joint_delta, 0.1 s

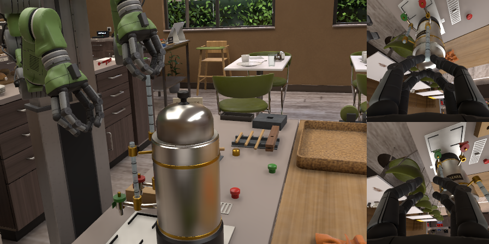R joints 15 -25 66 89 142 134 21, 502 -265 1079, 43 8 -90, -17 99 1, 20, tips 18 -18 146, 18 18 147, -18 17 146, -18 -18 146. L joints -38 17 53 68 98 156 47, 540 -92 1180, 42 -3 -91, 9 100 0, 7, tips 19 11 146, 18 -13 146, -18 -7 146, -18 4 146. Torso joints 808. Base. Camera 1249 -677 1331, -69 67 -29, 71 71 -5

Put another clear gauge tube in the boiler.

R500500500500500500500499t500500500i500500500m500500500r500500500 L500500480515512488512493t500494498i500508497m500509496r500491496 B500500500
